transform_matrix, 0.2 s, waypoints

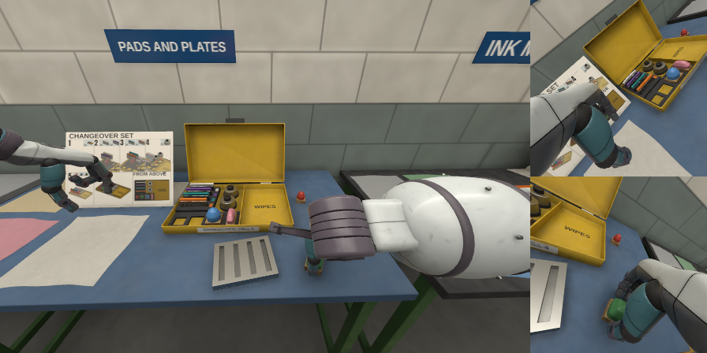R 571 -132 884, 0 0 -100, 93 -37 0, 54, tips 21 21 153, 30 95 155, 6 95 154. L 652 470 1026, 1 0 -100, -94 35 -1, 39, tips 21 -17 153, 21 -99 155, 8 -54 93. Base. Camera 257 0 1302, 88 0 -48, 0 -100 0
right matrix: 0.368 0.930 0.005 0.571 0.930 -0.368 0.003 -0.132 0.004 0.003 -1.000 0.884; gripper: 0.054; thumb: 0.021 0.021 0.153; index: 0.030 0.095 0.155; middle: 0.006 0.095 0.154
left matrix: -0.348 -0.937 0.012 0.652 -0.937 0.348 0.001 0.470 -0.005 -0.011 -1.000 1.026; gripper: 0.039; thumb: 0.021 -0.017 0.153; index: 0.021 -0.099 0.155; middle: 0.008 -0.054 0.093
base: 0.000 0.000 0.000

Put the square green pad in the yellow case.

right gripper: 0.045; thumb: 0.021 0.026 0.153; index: 0.030 0.090 0.155; middle: 0.006 0.090 0.154
left gripper: 0.040; middle: 0.008 -0.055 0.092
